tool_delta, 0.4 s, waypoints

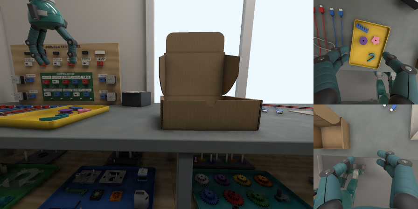R 365 -95 227, -18 92 34, 98 18 3, 53, tips 0 -36 146, 12 35 147, -12 34 146. L -320 -90 404, 1 98 21, 100 -1 -3, 80, tips 0 49 145, 12 -48 147, -12 -48 147. Base. Head 2 8. Camera 897, 0 14 99, 100 0 0

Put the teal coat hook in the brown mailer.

R500500500500500500501t500500500i500500500m500500500 L487506514506498460481t500490500i500510500m500509500 E500500
